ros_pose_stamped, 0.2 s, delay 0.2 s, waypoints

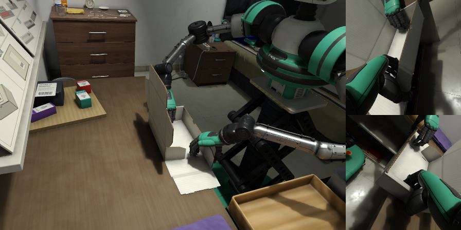R 476 -125 780, 4 -8 -100, 0 100 -8, 31, tips 15 24 124, 21 71 125, 4 69 125, -12 70 121, -28 72 109. L 415 140 787, 1 0 -100, -60 80 0, 57, tips 15 -10 125, 21 -83 125, 4 -83 125, -12 -83 122, -27 -85 109. Base. Camera 823 692 1402, -34 -75 -56, -93 34 11
right_pose: {position: {x: 0.4760, y: -0.1248, z: 0.7798}, orientation: {x: -0.002, y: 0.999, z: -0.041, w: 0.018}}
right_gripper: {position: 0.0312}
right_thumb: {thumb_x: 0.0146, thumb_y: 0.0238, thumb_z: 0.1239}
right_index: {index_x: 0.0212, index_y: 0.0707, index_z: 0.1254}
right_middle: {middle_x: 0.0044, middle_y: 0.0695, middle_z: 0.1248}
right_ring: {ring_x: -0.0121, ring_y: 0.0701, ring_z: 0.1213}
right_little: {little_x: -0.0277, little_y: 0.0721, little_z: 0.1093}
left_pose: {position: {x: 0.4150, y: 0.1399, z: 0.7871}, orientation: {x: -0.315, y: 0.949, z: -0.001, w: 0.003}}
left_gripper: {position: 0.0574}
left_thumb: {thumb_x: 0.0150, thumb_y: -0.0105, thumb_z: 0.1246}
left_index: {index_x: 0.0210, index_y: -0.0826, index_z: 0.1252}
left_middle: {middle_x: 0.0039, middle_y: -0.0831, middle_z: 0.1253}
left_ring: {ring_x: -0.0123, ring_y: -0.0832, ring_z: 0.1218}
left_little: {little_x: -0.0274, little_y: -0.0852, little_z: 0.1094}
base: {forward: 0.0000, left: 0.0000, turn_left: 0.000}

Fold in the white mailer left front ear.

right_pose: {position: {x: 0.4776, y: -0.1290, z: 0.7720}, orientation: {x: 0.000, y: 0.999, z: -0.046, w: 0.014}}
right_gripper: {position: 0.0309}
right_thumb: {thumb_x: 0.0146, thumb_y: 0.0236, thumb_z: 0.1237}
right_index: {index_x: 0.0203, index_y: 0.0706, index_z: 0.1258}
right_middle: {middle_x: 0.0044, middle_y: 0.0699, middle_z: 0.1245}
right_ring: {ring_x: -0.0120, ring_y: 0.0695, ring_z: 0.1212}
right_little: {little_x: -0.0277, little_y: 0.0717, little_z: 0.1093}
left_pose: {position: {x: 0.4118, y: 0.1346, z: 0.7865}, orientation: {x: -0.147, y: 0.989, z: -0.015, w: 0.004}}
left_gripper: {position: 0.0575}
left_thumb: {thumb_x: 0.0151, thumb_y: -0.0106, thumb_z: 0.1246}
left_index: {index_x: 0.0210, index_y: -0.0837, index_z: 0.1252}
left_middle: {middle_x: 0.0042, middle_y: -0.0826, middle_z: 0.1258}
left_ring: {ring_x: -0.0123, ring_y: -0.0839, ring_z: 0.1217}
left_little: {little_x: -0.0273, little_y: -0.0852, little_z: 0.1094}
base: {forward: -0.0002, left: 0.0004, turn_left: 0.000}
